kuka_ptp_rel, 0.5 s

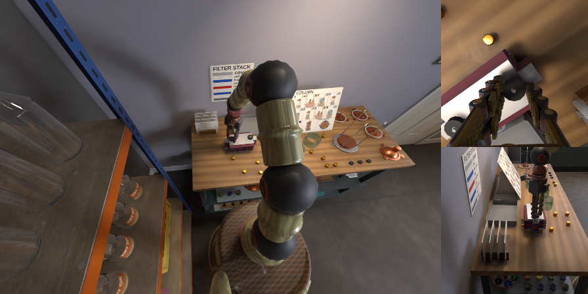R joints 11 20 30 90 0 39 -145, 596 -108 118, 0 0 -100, 72 70 0, 33. Torso joints 265. Base. Camera 46 166 924, 52 -19 -83, -34 -94 0

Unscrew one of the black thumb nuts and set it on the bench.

PTP_REL {A1 0.12, A2 -0.14, A3 0.18, A4 0.14, A5 0.22, A6 -0.37, A7 -18.61}
GRIP(48.4)
